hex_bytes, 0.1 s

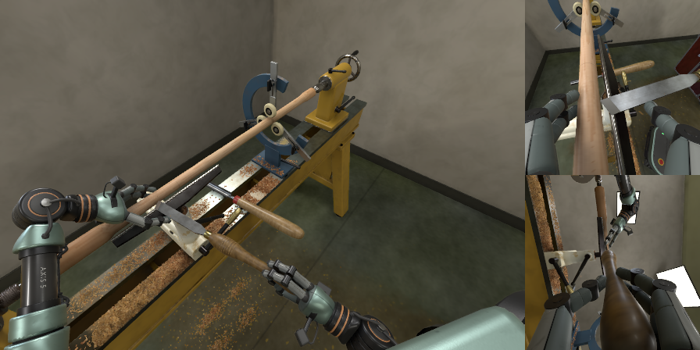R 16 543 222, -84 -14 53, 13 -99 -5, 12, tips 0 -15 143, 12 13 144, -12 15 146. L -283 524 392, 60 62 50, 61 5 -79, 90, tips 0 54 145, 12 -53 147, -12 -53 146. Base. Head -17 46. Camera 1659, 0 72 70, 100 0 0

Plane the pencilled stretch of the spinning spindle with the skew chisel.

800800800800800800FF3800800800800800800800800800800800800800800800675800800800800800800800800800800800800800800
